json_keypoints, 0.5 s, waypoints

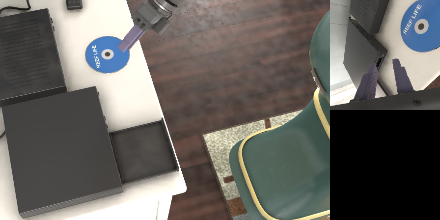R 538 -241 116, 70 23 -67, -48 -54 -69, 28. Camera 687 421 1096, -17 -42 -89, -96 28 5
{"arm": {"points": [454.2, -268.8, 197.4, 549.8, -227.9, 132.9, 526.8, -253.7, 100.1]}}

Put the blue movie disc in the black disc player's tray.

{"arm": {"points": [480.2, -308.8, 147.6, 580.7, -305.2, 77.9, 546.5, -308.5, 44.8]}}
